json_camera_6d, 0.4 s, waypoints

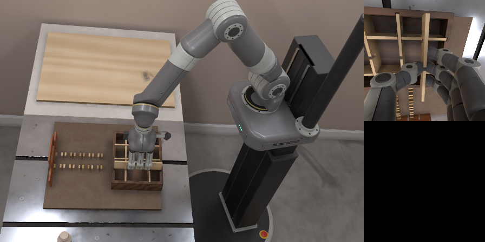R -160 151 1681, -15 72 68, 8 69 -72, 0, tips 0 -12 175, 30 10 178, 0 10 178, -30 11 178. Base. Camera 2384, 16 -63 -76
{"arm": {"position": [-0.160, 0.151, 1.681], "rotation": [0.985, 0.052, 0.163, 0.082, 0.693, -0.716], "gripper": 0.000, "thumb": [0.000, -0.012, 0.175], "index": [0.030, 0.010, 0.178], "middle": [0.000, 0.010, 0.178], "ring": [-0.030, 0.011, 0.178]}, "base": [0.000, 0.000, 0.000]}

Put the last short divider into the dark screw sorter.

{"arm": {"position": [-0.161, 0.154, 1.684], "rotation": [0.986, 0.049, 0.158, 0.081, 0.687, -0.722], "gripper": 0.000, "thumb": [0.000, 0.011, 0.162], "index": [0.030, -0.003, 0.172], "middle": [0.000, -0.002, 0.173], "ring": [-0.030, -0.002, 0.172]}, "base": [0.000, 0.000, 0.000]}
